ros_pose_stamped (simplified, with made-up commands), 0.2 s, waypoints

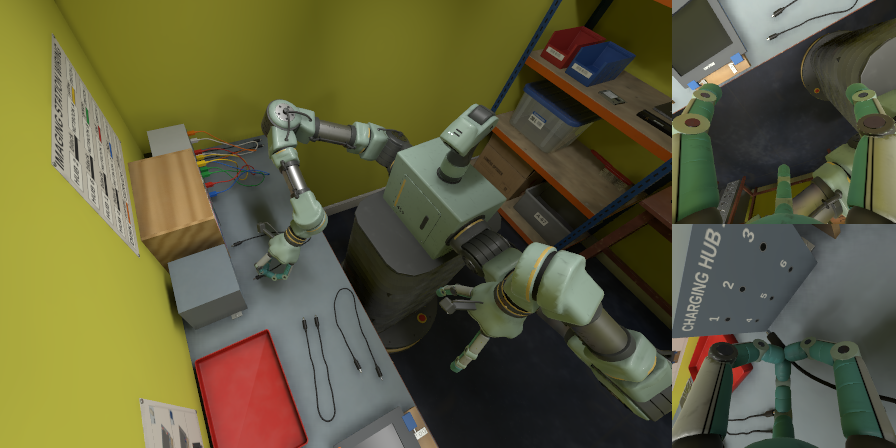R 555 -74 872, 64 4 -77, -77 -6 -64, 1, tips 0 -7 131, 9 4 133, -8 3 133. L 270 336 1125, 0 0 -100, 0 -100 0, 142, tips 0 82 147, 71 -41 147, -71 -41 147. Base. Camera 629 328 1714, -34 -45 -82, -86 49 9
right_pose: {position: {x: 0.5547, y: -0.0743, z: 0.8720}, orientation: {x: -0.689, y: 0.640, z: -0.233, w: 0.246}}
right_gripper: {position: 0.0012}
right_thumb: {thumb_x: 0.0000, thumb_y: -0.0075, thumb_z: 0.1310}
right_index: {index_x: 0.0089, index_y: 0.0038, index_z: 0.1327}
right_middle: {middle_x: -0.0080, middle_y: 0.0033, middle_z: 0.1327}
left_pose: {position: {x: 0.2700, y: 0.3358, z: 1.1253}, orientation: {x: -1.000, y: 0.000, z: 0.000, w: 0.001}}
left_gripper: {position: 0.1421}
left_thumb: {thumb_x: 0.0000, thumb_y: 0.0820, thumb_z: 0.1466}
left_index: {index_x: 0.0711, index_y: -0.0411, index_z: 0.1465}
left_middle: {middle_x: -0.0711, middle_y: -0.0410, middle_z: 0.1465}
base: {forward: 0.0000, left: 0.0000, turn_left: 0.000}

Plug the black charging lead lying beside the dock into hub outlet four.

right_pose: {position: {x: 0.5726, y: -0.0490, z: 0.8529}, orientation: {x: -0.674, y: 0.650, z: -0.243, w: 0.252}}
right_gripper: {position: 0.0000}
right_thumb: {thumb_x: 0.0000, thumb_y: -0.0055, thumb_z: 0.1293}
right_index: {index_x: 0.0019, index_y: 0.0012, index_z: 0.1282}
right_middle: {middle_x: -0.0013, middle_y: 0.0006, middle_z: 0.1283}
left_pose: {position: {x: 0.2701, y: 0.3359, z: 1.1251}, orientation: {x: -1.000, y: 0.000, z: -0.001, w: 0.001}}
base: {forward: 0.0002, left: 0.0000, turn_left: 0.000}
